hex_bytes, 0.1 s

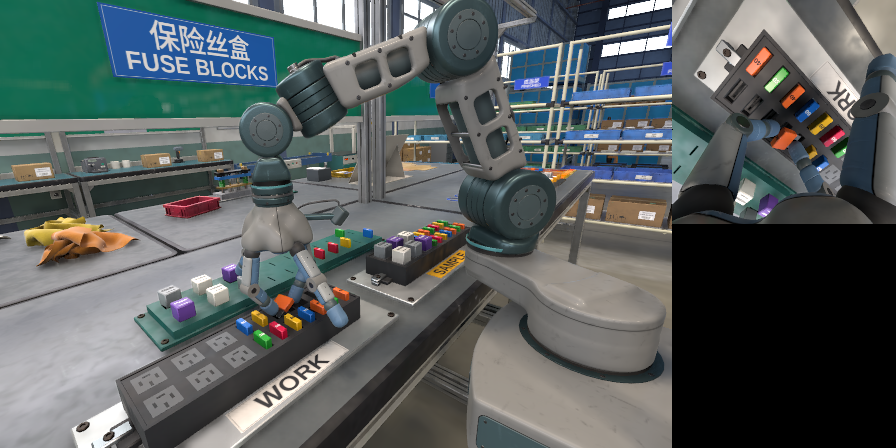R -96 261 463, 0 100 0, -68 0 -73, 24, tips 0 -21 157, 124 0 138, 0 22 157, -124 0 138. Base. Camera 326, -1 29 96, 100 4 0

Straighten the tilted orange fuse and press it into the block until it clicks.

8038097FD800800800D9D800800800800800800800800800800800800800800800
